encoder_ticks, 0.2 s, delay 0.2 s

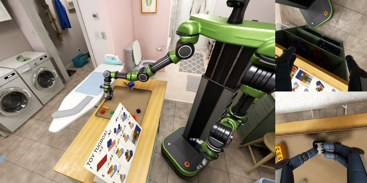R joints 47 45 45 41 -88 93, 574 -633 33, 1 2 -100, -77 -64 -2, 15, tips 0 -18 130, 12 14 131, -12 14 131. L joints 6 -16 142 -8 -101 -128, 360 211 105, 4 -40 -92, 56 77 -31, 126, tips 0 75 145, 12 -74 147, -12 -74 147. Torso joints 641. Base. Camera 787 325 880, -37 -66 -65, -84 54 -6
2579,2556,2565,2519,1049,3107,15,0,-18,130,12,14,131,-12,14,131,2120,1862,3664,1951,899,588,126,0,75,145,12,-74,147,-12,-74,147,641,0,0,2048

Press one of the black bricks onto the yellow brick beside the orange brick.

2579,2553,2602,2519,1023,3131,0,0,-10,126,12,10,128,-12,8,129,2120,1862,3664,1951,899,588,126,0,75,145,12,-74,147,-12,-74,147,641,0,0,2048
